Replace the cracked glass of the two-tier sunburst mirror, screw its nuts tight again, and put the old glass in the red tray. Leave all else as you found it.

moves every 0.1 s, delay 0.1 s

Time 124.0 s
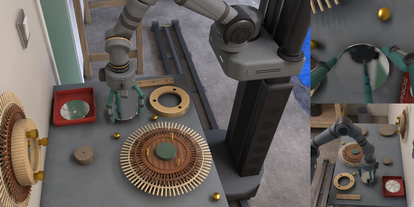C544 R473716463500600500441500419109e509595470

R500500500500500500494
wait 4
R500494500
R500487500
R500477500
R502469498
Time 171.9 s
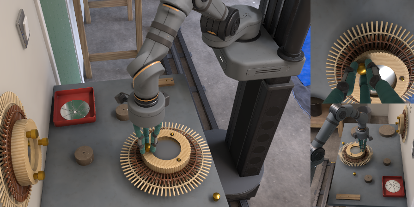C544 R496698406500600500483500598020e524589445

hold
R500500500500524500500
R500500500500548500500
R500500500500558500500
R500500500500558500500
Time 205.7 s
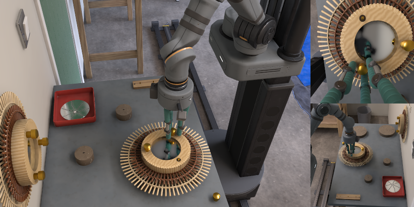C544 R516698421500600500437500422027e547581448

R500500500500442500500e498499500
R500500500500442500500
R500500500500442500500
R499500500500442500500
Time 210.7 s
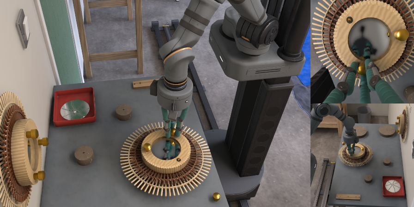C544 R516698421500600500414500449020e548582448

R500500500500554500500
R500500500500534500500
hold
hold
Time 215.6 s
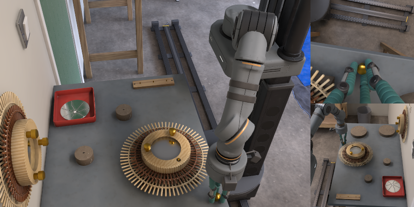C544 R548718375500600500587500450020e560604416

R500500500500500500492
hold
hold
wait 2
R500493500
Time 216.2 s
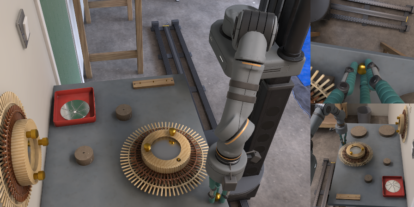C544 R548718375500600500587500450020e560604416

R500485500500498500500
R499476501500490500500
R498470502500478500500
R496467503500464500500
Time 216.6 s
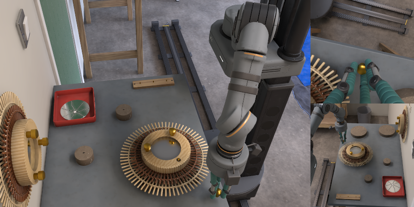C544 R548711375500600500592500460020e560600418

R493467506501452500500
R488469508501447500500
R484472511501445500500
R480477514501445499500e488487516
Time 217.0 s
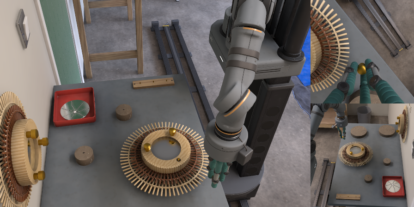C544 R544697378499600499596501529020e558591425

R477481517501445500500
R476486518501446500500
R474491520501445500500
R471496521500445500500
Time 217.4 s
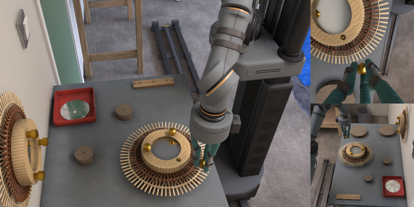C544 R534689385500600500545500589020e552586433

R471498520500446500500
R474500519500453500500
R477501517500462500500
R486503510501478500500
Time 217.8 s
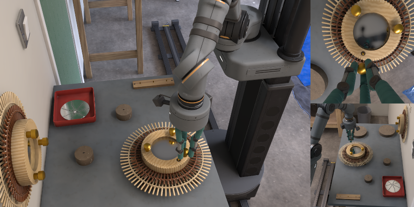C544 R522688394500600500472500596020e543583440

R495504504
R500504500500499501500
hold
hold
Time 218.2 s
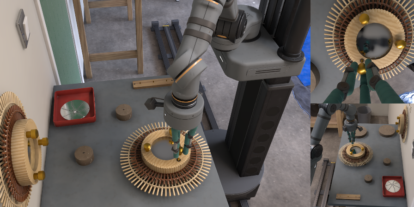C544 R520690396500600500460500592020e540583441

R500499500
R500501500
R500509500
R500516500
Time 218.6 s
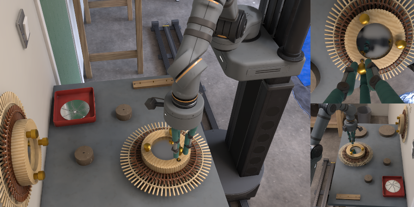C544 R520690396500600500460500592020e540583441

R500514499
R500508500
R500504500
R500504500
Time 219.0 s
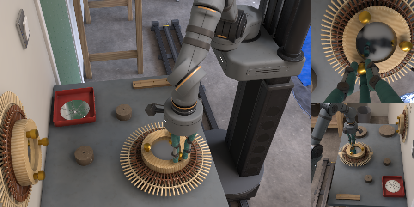C544 R520696396500600500460500592020e539585439

R500504500
R500503500
hold
R500501500
hold
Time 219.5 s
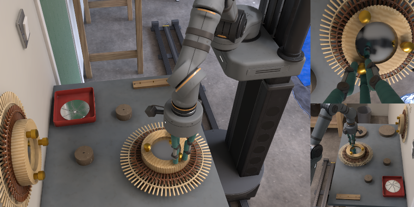C544 R520697396500600500460500592020e539586438

hold
R500501500500524500500
R500501500500548500500
R500501500500557500500
R500501500500559500500
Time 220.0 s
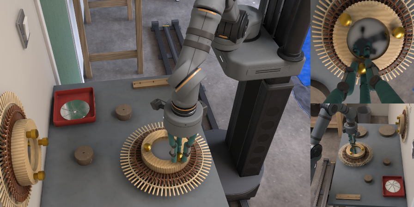C544 R520697396500600500505500600020e539586438

R500501500500559500500e506500496
R500501500500559500500
R500501500500559500500
R500501500499559500500
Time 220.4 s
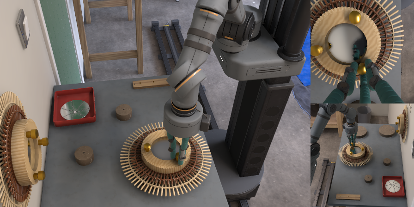C544 R520697396500600501580500561020e541586436

R500501500499559500500
R500501500500559500500
R500501500500559500500
R500501500499559500500e507503498
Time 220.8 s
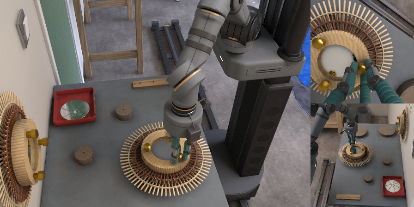C544 R520697396500600500597500477020e543586436

R500501500500559500500
R500501500500558500500
R500501500499559500500
R500501500500559500500
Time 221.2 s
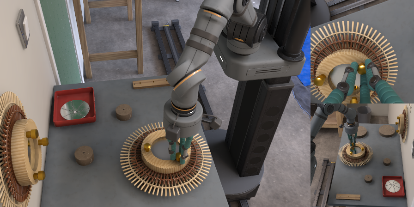C544 R520697396500600500545500411020e545587435

R500501500500558500500
R500501500500559500500
R500501500500559500500
R500501500500559500500
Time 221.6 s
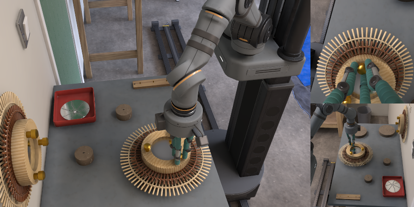C544 R520697396500600500460500409020e547588435

R500501500500558500500
R500501500500559500500e507506500
R500501500500559500500
R500501500500555500510
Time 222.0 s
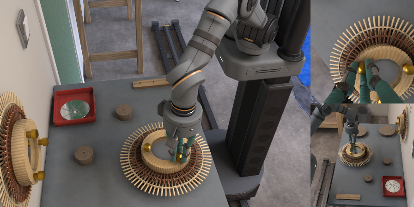C544 R520697396500600500404500472020e549590435

R500501501500534500507
R500501501500512500500
hold
R500500499
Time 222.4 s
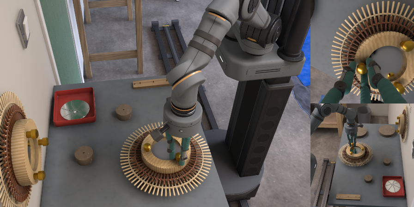C544 R520697396500600500401500514027e550591435

hold
hold
hold
R500500500500476500500
R500500500500452500500
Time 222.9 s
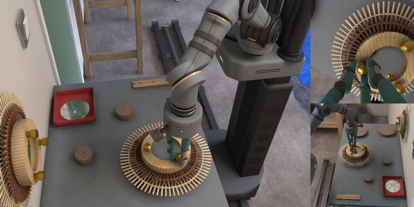C544 R520697396500600500401500513027e550591435

R500500500500442500500
R500500500500442500500
R500500500499442500500
R500500500500441500500
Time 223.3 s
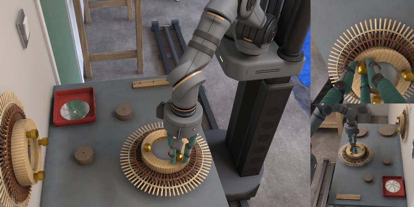C544 R520697396500600500420500439027e549590435

R500500500500441500500
R500500500500442500500
R500500500500442499500
R500500500500441500500
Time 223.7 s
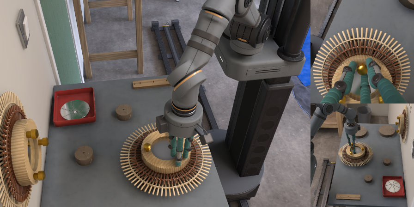C544 R520698396500600500495500400027e547588435

R500500500500441500500e498499500
R500500500500441500500
R500500500500441500500
R499500500500442500500
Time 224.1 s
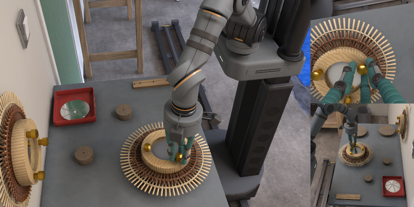C544 R520697396500600500574500433027e545587435

R499500500501442500500
R501500500501441500500
R501500500500441500500
R500500500500442499500
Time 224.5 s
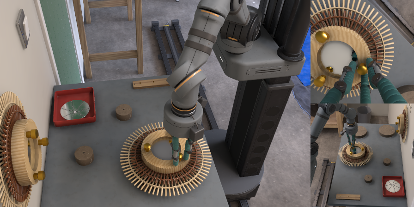C544 R520697396500600500599500515027e543586436

R499500500500441499500
R500500500500442500500
R500500500500441500500
R500500500500441500500
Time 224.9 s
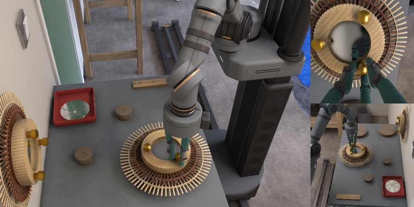C544 R520697396500600500553500585027e540586437

R500500500500441500500e499500501
R500500500500445500487
R501500500500465500500
hold
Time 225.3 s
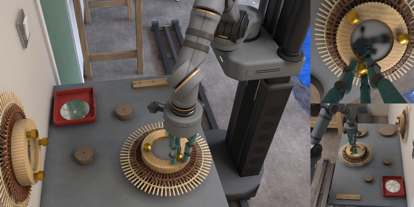C544 R520697396500600500470500595026e539586438

R499500500
hold
R500500500500500500491
hold
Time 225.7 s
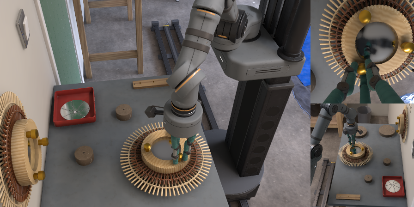C544 R520697396500600500460500592020e539586438

hold
R500500500500524500500
R500500500500549500500
R500500500500558500500
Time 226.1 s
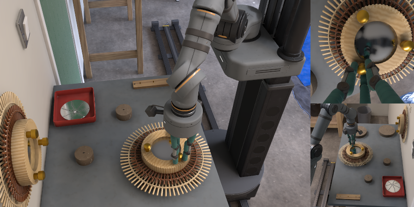C544 R520697396500600500472500596020e539586438

R500500500500558500500
R500500500500559500500
R500500500500559500500
R500500500500559500500
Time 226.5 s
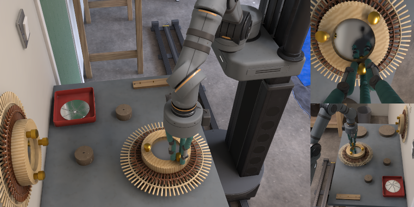C544 R520697396500600500556500583020e540586437

R500500500500559500500e507501497
R500500500500559500500
R500500500500558500500
R500500500500558500500
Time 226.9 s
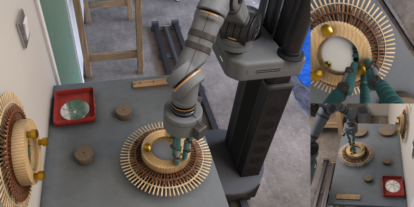C544 R520698396500600500600500510020e543587436

R500500500500559500500
R500500500500559500500
R500500500500558500500
R500500500500558500500
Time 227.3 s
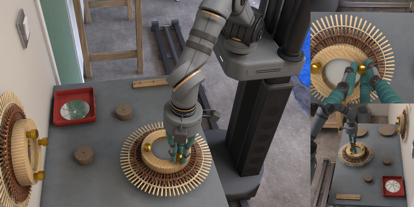C544 R520698396500600500571500429020e544587435

R500500500500559500500
R500500501500558500500e508504500
R500500501500558500500
R500500501500559500500
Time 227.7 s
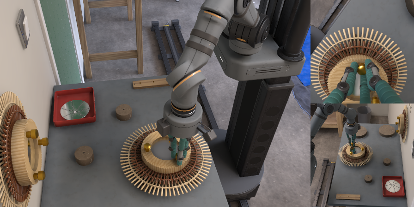C544 R520698396500600500492500400020e547588435

R500500500500558500500
R500500500500559500500
R500500500500560500500
R500500500500559500500
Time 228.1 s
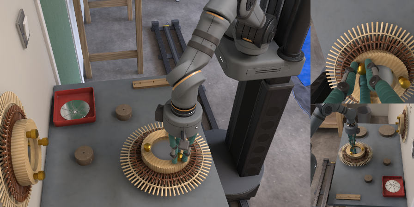C544 R520698396500600500418500443020e549590435

R500500500500555500510
R500500500500534500508
hold
hold
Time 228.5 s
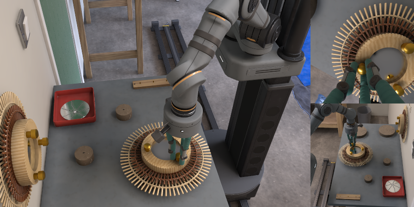C544 R520698396500600500401500512023e550591435

hold
hold
R500500500500476500500
R500500500500451500500
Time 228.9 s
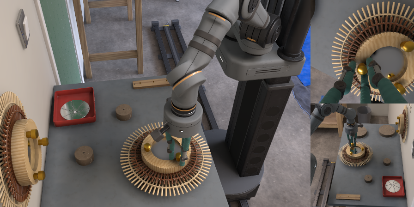C544 R520698396500600500400500509028e550591435

R500500500500442500500
R500500500500442500500
R500500500500442500500
R500500500500441500500e498499500
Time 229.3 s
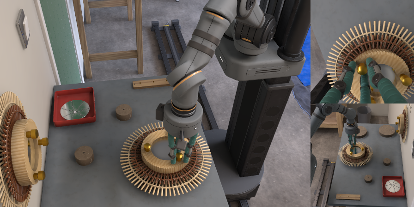C544 R520698396500600500427500431028e548589435

R500500500500441500500
R500500500500441500500
R500500500500442500500
R499500500500442500500
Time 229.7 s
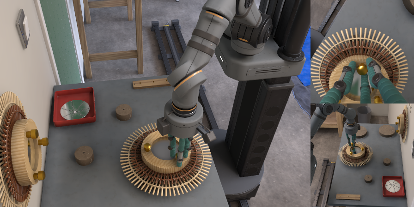C544 R520698396500600500507500400028e547588435

R500500500500442500500
R500500500500441500500
R500500500500441499500
R500500500501441499500
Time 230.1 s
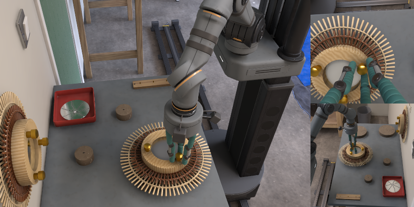C544 R520698396500600500581500442028e545587435

R500500500500442500500
R500500500500441500500
R500500500500441500500
R500500500500441500500
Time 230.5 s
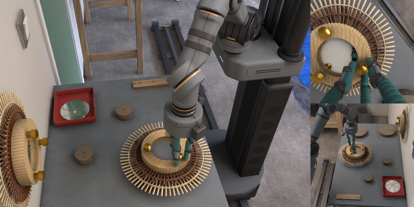C544 R520698396500600500597500525028e542586436

R500500500500441500500e498500501
R500500500500441500500
R500500500500441500500
R500500500500441500500
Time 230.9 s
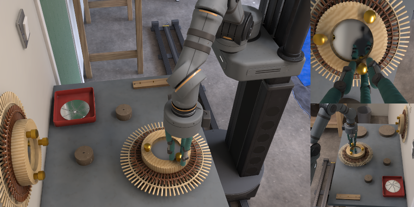C544 R520698396500600500542500591028e541586437

R500500500500442500500
R500500500500445500486
R500500500500466500500
R500500500500488500500
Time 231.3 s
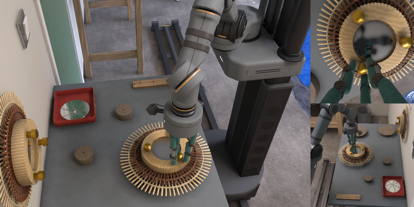C544 R520698396500600500464500593026e539586438

R500500500500498500500
hold
hold
R500500500500501500492
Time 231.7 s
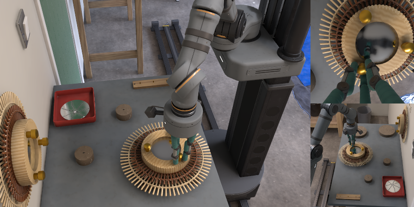C544 R520698396500600500459500591020e538586438

hold
hold
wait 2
R500500500500524500500
R500500500500548500500
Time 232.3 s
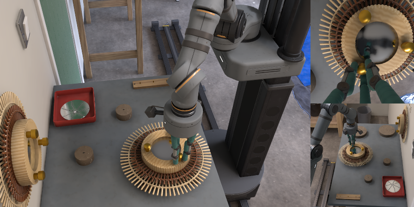C544 R520698396500600500460500592020e538586438

R500500500500558500500e506500496
R500500500500559500500
R500500500500559500500
R500500500500559500500
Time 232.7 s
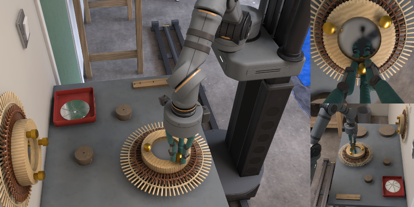C544 R520698396500600500526500597020e540586437

R500500500500558500500
R500500500500559500500
R500500500500559500500
R500500500500559500500
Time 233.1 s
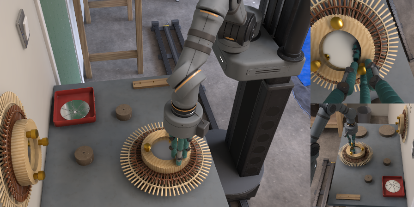C544 R520698396500600500595500531020e542587436

R500500500499559500500
R500500500499558500500e507502498
R500500500500559500500
R500500500500558500500
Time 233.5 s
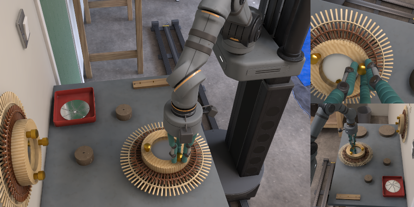C544 R520698396500600500585500447020e544587435

R500500500500559500500
R500500500500559500500
R500500500500559500500
R500500500500558500500
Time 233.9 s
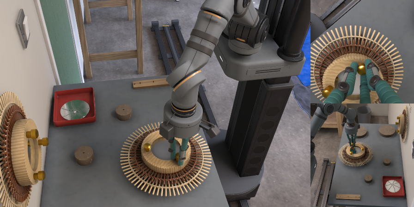C544 R520698396500600500513500401020e546588435

R500500500500558500500
R500500500500558500500
R500500500500559500500
R500500500500559500500e508505501
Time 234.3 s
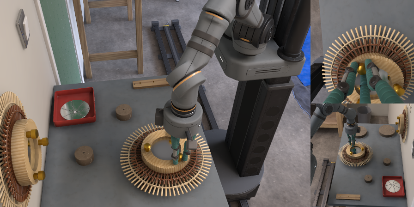C544 R520698396500600500433500426020e548589435

R500500500500559500500
R500500500500555500510
R500500500500535500507
hold
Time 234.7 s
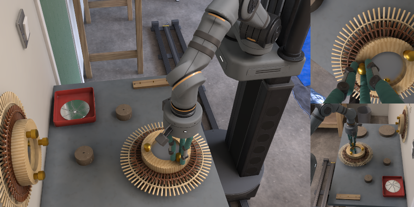C544 R520698396500600500400500494020e550591435

hold
hold
hold
R500500500500476501500
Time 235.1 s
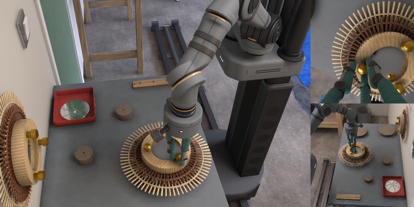C544 R520698396500600500401500513027e550592435

R500500500500452501500
R500500500500442500500
R500500500500441499500
R500500500500441500500
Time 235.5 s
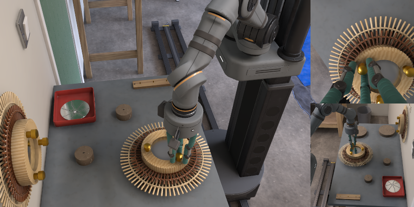C544 R520698396500600500414500449027e550590435

R500500500500441500500
R500500500500441500500
R500500500500441500500
R500500500500441499500
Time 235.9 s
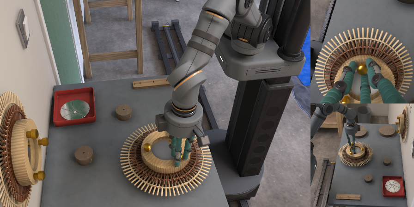C544 R520698396499600500485500401027e547588435

R500500500500441500500
R500500501500442500500e498500500
R500500500500442500500
R501500499500441500500
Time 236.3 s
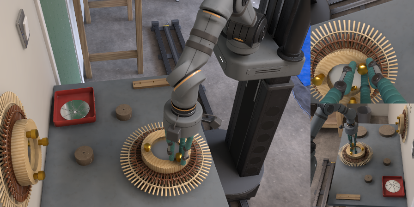C544 R520698396500600500566500425027e545587435

R500500500501441500500
R499500501501441500500
R500500500500441500500
R500500500500442500500
